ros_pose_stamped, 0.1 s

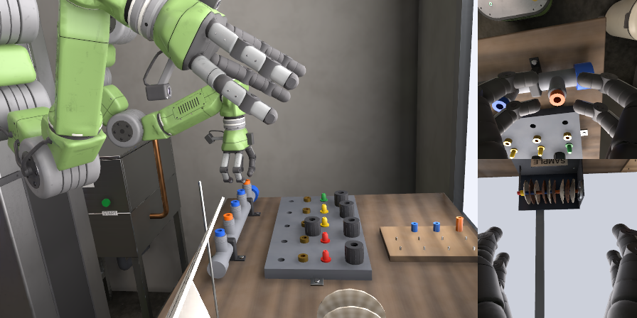R 568 -362 368, 82 0 -57, 0 100 0, 126, tips 18 -74 147, 18 74 147, -18 74 147, -18 -74 147. L 372 221 65, 0 0 -100, 17 99 0, 40, tips 18 28 130, 18 -28 130, -18 -27 130, -18 27 130. Base. Camera 613 -794 409, -22 94 -26, 97 20 -10
right_pose: {position: {x: 0.5676, y: -0.3619, z: 0.3676}, orientation: {x: 0.000, y: 0.887, z: -0.001, w: 0.462}}
right_gripper: {position: 0.1261}
right_thumb: {thumb_x: 0.0184, thumb_y: -0.0738, thumb_z: 0.1467}
right_index: {index_x: 0.0184, index_y: 0.0737, index_z: 0.1467}
right_middle: {middle_x: -0.0184, middle_y: 0.0737, middle_z: 0.1467}
right_ring: {ring_x: -0.0184, ring_y: -0.0737, ring_z: 0.1467}
left_pose: {position: {x: 0.3721, y: 0.2214, z: 0.0648}, orientation: {x: 0.084, y: 0.996, z: -0.001, w: 0.001}}
left_gripper: {position: 0.0399}
left_thumb: {thumb_x: 0.0184, thumb_y: 0.0282, thumb_z: 0.1304}
left_index: {index_x: 0.0184, index_y: -0.0278, index_z: 0.1304}
left_middle: {middle_x: -0.0184, middle_y: -0.0275, middle_z: 0.1301}
left_ring: {ring_x: -0.0184, ring_y: 0.0275, ring_z: 0.1301}
base: {forward: 0.0000, left: 0.0000, turn_left: 0.000}

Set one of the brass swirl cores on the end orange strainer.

right_pose: {position: {x: 0.5674, y: -0.3619, z: 0.3676}, orientation: {x: 0.000, y: 0.887, z: -0.001, w: 0.462}}
right_index: {index_x: 0.0184, index_y: 0.0736, index_z: 0.1467}
right_middle: {middle_x: -0.0184, middle_y: 0.0736, middle_z: 0.1467}
left_pose: {position: {x: 0.3932, y: 0.2216, z: 0.0715}, orientation: {x: 0.084, y: 0.996, z: -0.001, w: 0.000}}
left_gripper: {position: 0.0402}
left_thumb: {thumb_x: 0.0184, thumb_y: 0.0282, thumb_z: 0.1299}
left_index: {index_x: 0.0184, index_y: -0.0279, index_z: 0.1303}
left_middle: {middle_x: -0.0184, middle_y: -0.0268, middle_z: 0.1301}
left_ring: {ring_x: -0.0184, ring_y: 0.0276, ring_z: 0.1300}
